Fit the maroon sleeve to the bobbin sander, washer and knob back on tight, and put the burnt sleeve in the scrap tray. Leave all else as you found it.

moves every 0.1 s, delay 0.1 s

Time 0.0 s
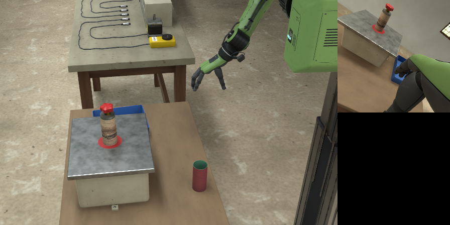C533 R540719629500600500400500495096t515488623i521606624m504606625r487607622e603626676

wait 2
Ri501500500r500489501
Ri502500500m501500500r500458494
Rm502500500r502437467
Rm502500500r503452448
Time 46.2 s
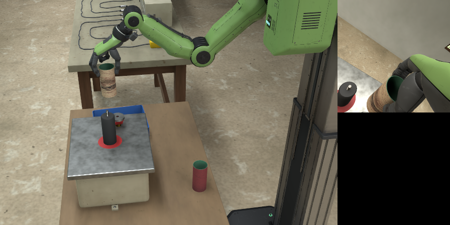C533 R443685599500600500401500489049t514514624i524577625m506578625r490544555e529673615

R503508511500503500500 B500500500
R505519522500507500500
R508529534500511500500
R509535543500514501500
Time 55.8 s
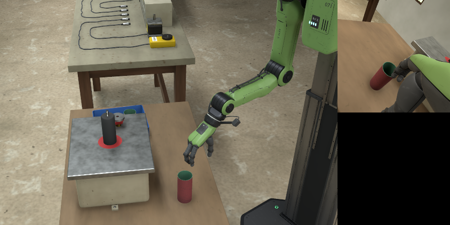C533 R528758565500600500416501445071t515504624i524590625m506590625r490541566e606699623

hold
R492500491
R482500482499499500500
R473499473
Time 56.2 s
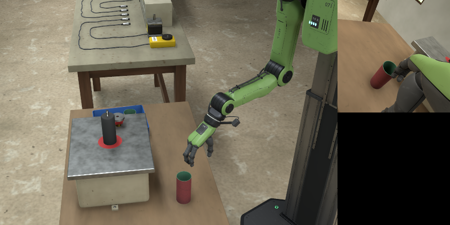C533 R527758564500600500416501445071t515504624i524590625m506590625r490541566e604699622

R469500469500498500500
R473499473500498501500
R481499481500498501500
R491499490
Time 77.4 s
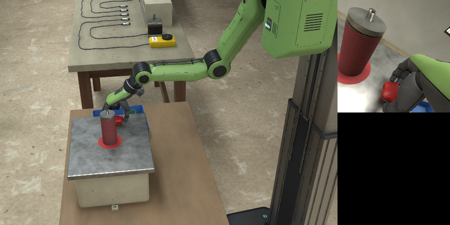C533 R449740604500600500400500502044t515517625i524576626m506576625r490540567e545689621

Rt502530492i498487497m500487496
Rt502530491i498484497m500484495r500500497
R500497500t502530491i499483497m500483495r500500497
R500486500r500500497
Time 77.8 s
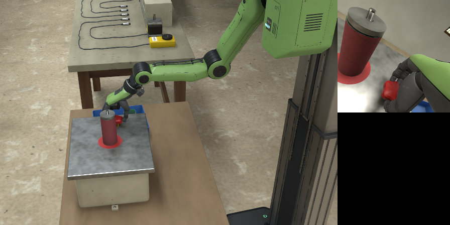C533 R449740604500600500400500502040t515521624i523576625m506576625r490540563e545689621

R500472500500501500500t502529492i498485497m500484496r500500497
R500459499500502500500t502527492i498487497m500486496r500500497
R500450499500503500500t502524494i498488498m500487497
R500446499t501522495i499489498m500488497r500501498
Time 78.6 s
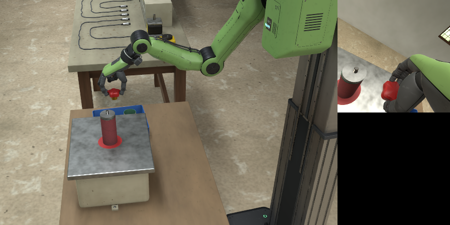C533 R448705598500600500400500501041t515520624i524575625m506575625r490541557e538686620

R491496450500483500500r500501499
R492500457500486500500
R494500469500490500500
R497501484
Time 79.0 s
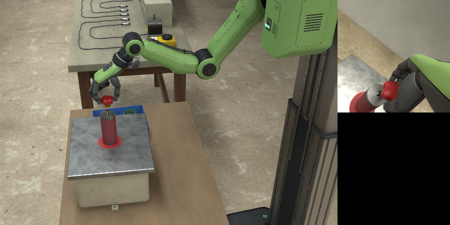C533 R444703580500600500402500479041t515520624i524575625m506576625r490543556e533681607

hold
Rt501517496
R501499499
R501500499500500501500
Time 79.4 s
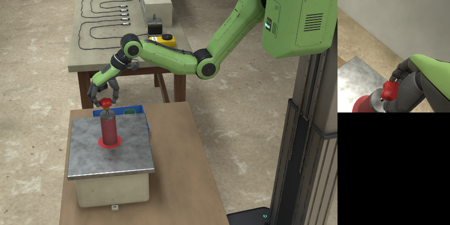C533 R443703577500600500403500476041t515520624i524575625m506575625r490543556e532680604

R502504499500499501500t501519496m499490497
R503507500501498501500
R503507500501498501500t502520496m500489497
R501505500
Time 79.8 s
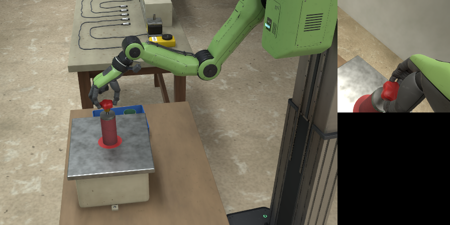C533 R444705577499600501403499475041t515519624i524575625m506575625r490543556e533681604

R500503500
hold
hold
hold
R501502500
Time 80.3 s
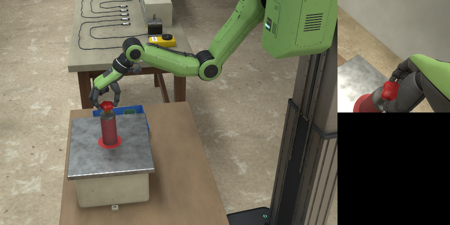C533 R444706577499600501403499474041t516520624i524575626m506575625r490543556e534682604

R501505500498502500500
R500504501491513498500
R501502502482525497500
R502502503477531498500
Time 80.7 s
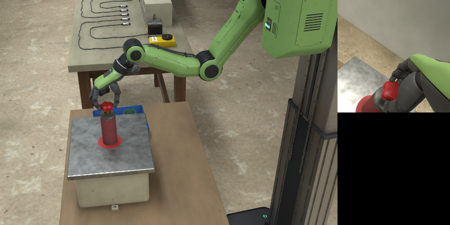C533 R444707577499600492401498488041t515520624i524575626m506575625r490543556e535682605

R503503503474532501500t502518496m500489497
R504504503469532507500
R505504504467530510500
R503501503478518507500
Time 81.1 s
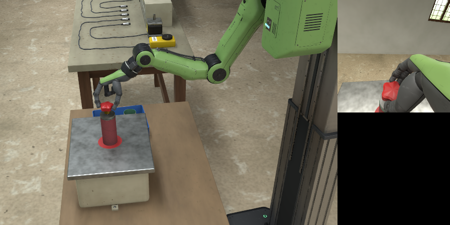C533 R444707577481587455407498535041t515520624i524575626m506576625r490543556e543688610

R501498501t502520496i498490498
R500497500
R500497500499501500500
hold
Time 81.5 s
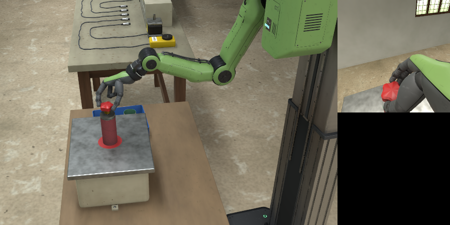C533 R444707578473580447411500545041t515519624i524575626m506575625r490543556e548691612

hold
R500499500t502515497i499493498m500492498
R501500500t501505500i500498500m500497500
Rt500499500i500501500m500501500
R501498500502499500500t500498500i500502500m500502500
R500489498509493499500t500498500i500503500m500503500
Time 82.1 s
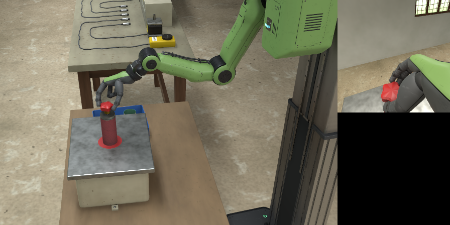C533 R444707578473580447411500546043t515517625i524576626m506576625r490543556e548691612

R500479499517486498500t500497500i500504500m500504500
R506481505523482495500t500492500i500508500m500508501r500498504
R513488512526479491500t500493500i500506500m500505501r500499505
R519494518527477488500m500503500r500500507
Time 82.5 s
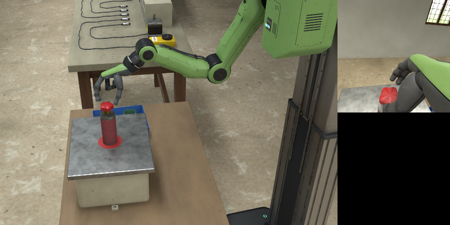C533 R446701579484591462404495528053t514513625i524581626m506581625r490542557e542688611

R521499521525477487500t501499500r500499506
R518501519520481488500
R513500514514486490500r500499502
R507500507507492494500r500500501
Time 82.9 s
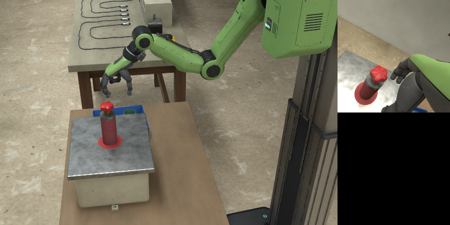C533 R455700589508600496400508496061t515509625i524585626m506584625r490540565e537685612

Rr500500501
hold
R500500500500500500500
hold
Rt516508501i500509499m500505501r500500501
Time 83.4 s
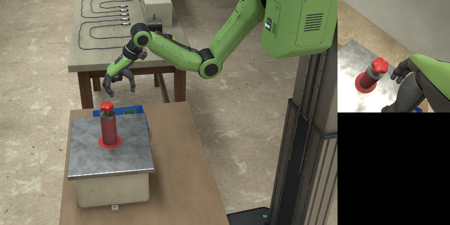C533 R457700591513599503401513490061t515509625i524585626m506584625r490540566e535684612

Rt543531493i501528493m500519501r500499516
Rt553554477i502547480m499543495r497525547
Rt534569460i502544475m498555481r493577546
Rt498565457i501524484m498544477r493597515
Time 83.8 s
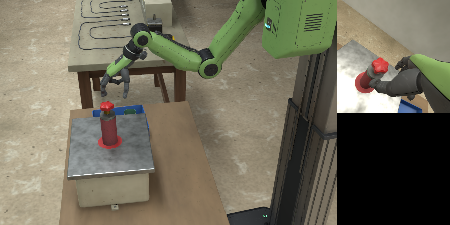C533 R457700591513599503401513490057t569550611i526624613m506619624r488551605e535684612

Rt485540472i500509492m499523483r496575481
Rt486516490i500505495m500505495r500524487
Rt493503501i501500500m500490508r500504496
Rt494494509i502492508m500448523r501478513
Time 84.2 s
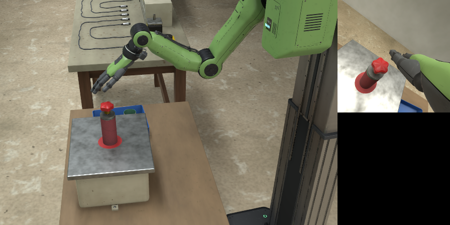C533 R457700591513599503401513490030t560601576i526642599m505650605r483639604e535684612

Rt489486515i502478517m500403499r504425510
Rt481481515i502475518m501408456r507403471
Rt481485509i501481511m502449443r506432440
Rt486494502i500489506
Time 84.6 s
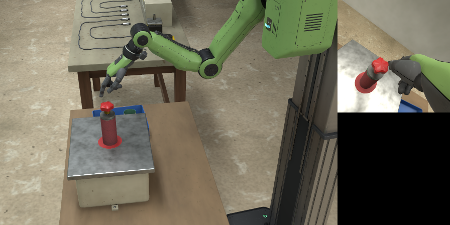C533 R457700591513599503401513490000t542585593i529618618m506543589r489544595e535684612

Rt494496500r500500479
Rt499497501i500497501m500500494r500501495
R500502500t500497501m500501495
R499509500
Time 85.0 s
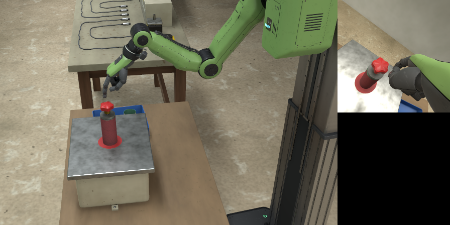C533 R457700591513599503401513490000t533580594i529610621m505539566r490537559e535684612

R497516500
R497518498500499500500
R499515497
R503508496500498500500
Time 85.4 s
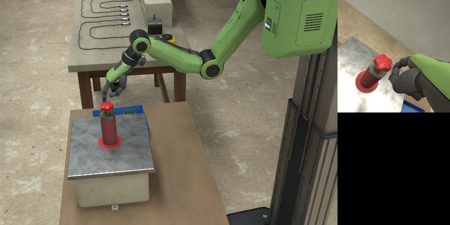C533 R456707590513599504402514489000t533578595i529609621m505540564r490538559e537685612

R508502495500498500500
R513500494500498500500
R516500492500496500500
R515500487499494500500
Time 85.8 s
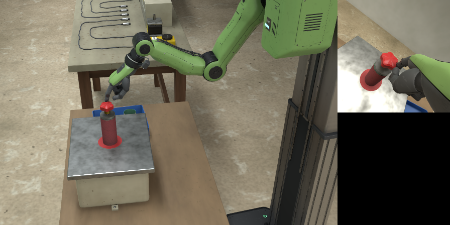C533 R459708589513599503402514486000t533578595i525611621m505540564r490538559e540686611

R510500481499493499500i503499501
R502500476499492499500i505502500
R494501475499492500500i506504499
R485500481i507510497
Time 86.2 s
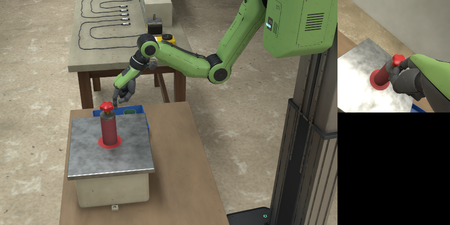C533 R464708583514599503404514478000t533578595i525598625m505540564r490538559e543688608

R479500490500498500500i506513495
R478500501500501500500i503514495
R481499509500504500500i502510496
R487498517501506500500i497507497
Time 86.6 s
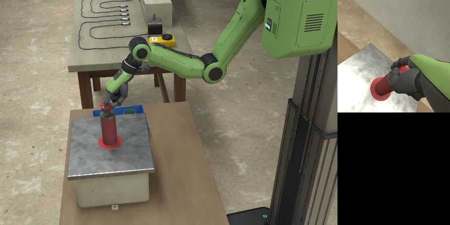C533 R456709578514599504404514475000t533578595i537611620m505540564r490538559e538685604

R494499522501508500500i494503499
R502500522500508501500i493501500
R510500520500506501500i494498501
R516500513i495495503
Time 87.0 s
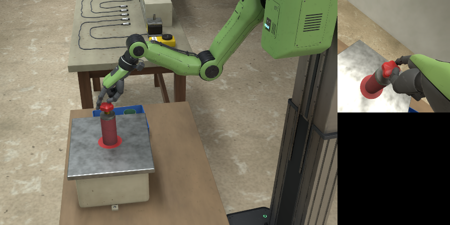C533 R454709586513599503402513484000t533578595i532623615m505540564r490538559e536684609

R519500504i496493504
R518501496500498499500i498491505
R515502489500495499500i500490505
R510502482500492499500i505490505
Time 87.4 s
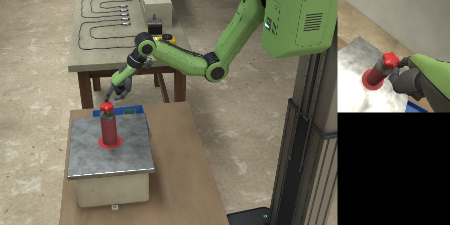C533 R461708588513599503402513485000t533578595i521619617m505540564r490538559e541687611

R504502476500491498500i509487506
R496503473500492498500i515490505
R489504473500493499500i517496502
R481500481500496500500i510507498
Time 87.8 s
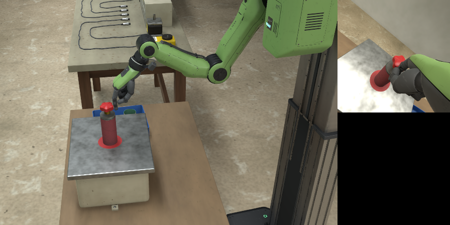C533 R462709582513599503404514477000t533578595i525593626m505540564r490538559e542687607

R477500496500500499500i505511497
R480500510500504500500i504510497
R487499519501506500500i501507498
R495499523501507500500i496504499
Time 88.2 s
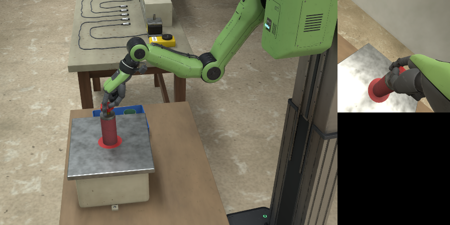C533 R455709579513599504404514477000t533578595i541607621m505540564r490538559e537684605

R502499525501508501500i491500501
R511500523i490497503
R519500517500504500500i492493504
R522500504500501499500i494492504
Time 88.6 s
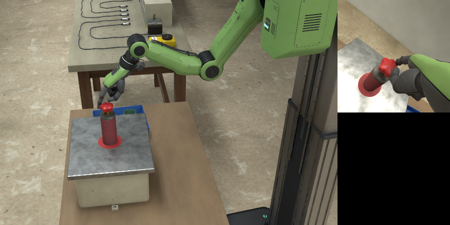C533 R455709588513599504402513485000t533578595i532620616m505540564r490538559e537685610

R520501493500497500500i496492504
R514501484500494500500i499492504
R508501480499493499500i503491504
R502502476499492499500i508492503
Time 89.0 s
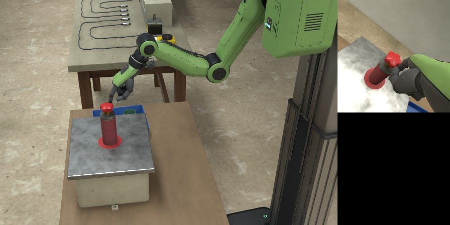C533 R462709587512599503402513483000t533578595i517609621m505540564r490538559e542688611

R495502474500492499500i510497501
R486500479i508506499
R479500489i505510497
R478500502500501500500i502512497
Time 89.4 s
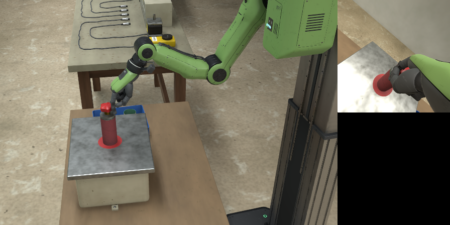C533 R460709578513599504404514475000t533578595i530596626m505540564r490538559e541687605

R481499511500504500500i502512496
R488498519501507500500i496507498
R494499525501508501500i493505499
R503500525501508501500i490500501
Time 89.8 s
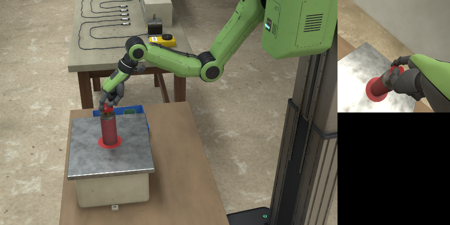C533 R454709581514599504403514479000t533578595i538616618m505540564r490538559e536684606

R512500522500506500500i491498502
R519500513i495495503
R519500502i498494503
R516501493500497500500i500493503
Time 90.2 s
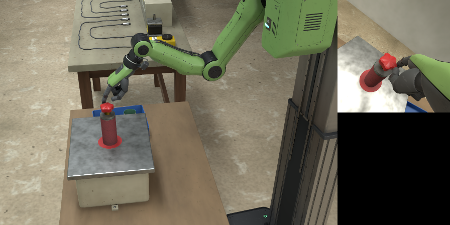C533 R458709589513599503402514486000t533578595i525619617m505540564r490538559e539686611

R513501486500494500500i503491504
R508501481499493499500i507491504
R502502476499492499500i510492503
R493500475500493499500i510498501
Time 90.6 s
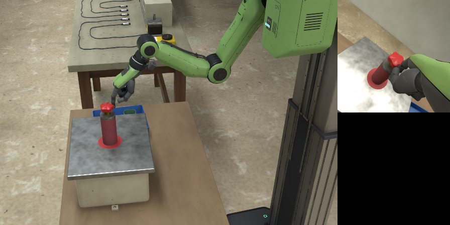C533 R463709586513599503403514480000t533578595i521601624m505540564r490538559e543688609

R485500480500495500500i505507498
R479500491500498500500i504510497
R479500503500502500500i502512496
R483499512500505500500i502510497
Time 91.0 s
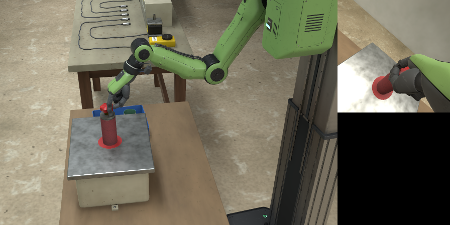C533 R458710578514599504404514474000t533578595i533601624m505540564r490538559e540686605

R488499519501507501500
R495499524501508501500i494503500
R503499525501507500500i492499502
R513500521500506500500i491495503
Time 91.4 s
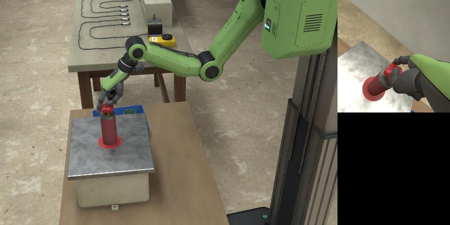C533 R453710584513599504403514482000t533578595i537621616m505540564r490538559e536684607

R519501513i494491505
R520501502500500500500i495490505
R518501495500497499500i497487506
R517500496i499487505
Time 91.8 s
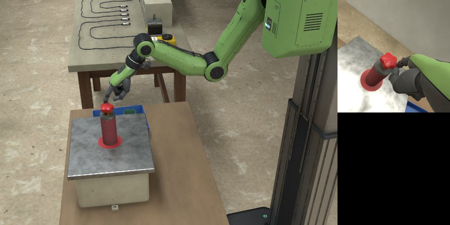C533 R459709589512599503402512486000t533578595i523619617m505540564r490538559e541687611

R516498500501499499500i505489505
R510489501i505494502
R502482501i504500500
R491483503500502499500i502503499
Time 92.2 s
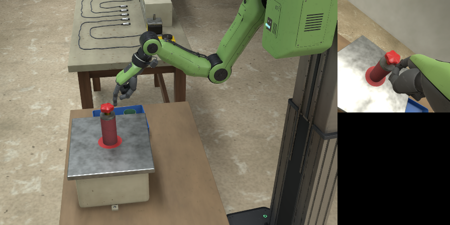C533 R465706589513599504402513485000t533578595i527605623m505540564r490538559e544689612

R482488505500504499500
R481495505501503500500
R484499505501502500500i500501499
R492501503
